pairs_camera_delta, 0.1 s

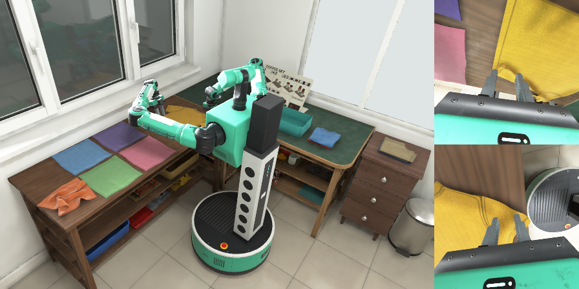R -47 -177 2186, -5 80 59, 79 40 -46, 29. L -369 -195 2061, 25 87 43, 49 -50 72, 35. Base. Camera 1963, 5 -80 -60

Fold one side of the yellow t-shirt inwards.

R: position x=+10 y=+13 z=-18 rotation rx=-0.3 ry=+2.8 rz=+2.1 grip=+5 | L: position x=+0 y=+0 z=+0 | base forward=+0 left=+0 turn_left=+0.0
